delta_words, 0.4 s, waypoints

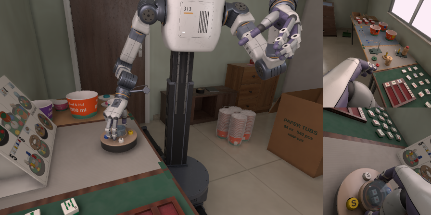R -167 384 689, 0 100 0, -37 0 -93, 62, tips 15 11 124, 23 90 128, 6 87 126, -10 43 56, -22 42 51. L 242 16 489, -71 67 -20, -32 -5 95, 96, tips 15 12 123, 21 -106 124, 4 -106 125, -13 -107 122, -28 -104 102. Base. Camera 1200, 1 36 93, 100 -3 0

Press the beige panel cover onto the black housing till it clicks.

R left 1 down 12 away 1 tipaway 1 close 15t501529495i500494501m500480496r500500500l500500500 L right 0 B500500500
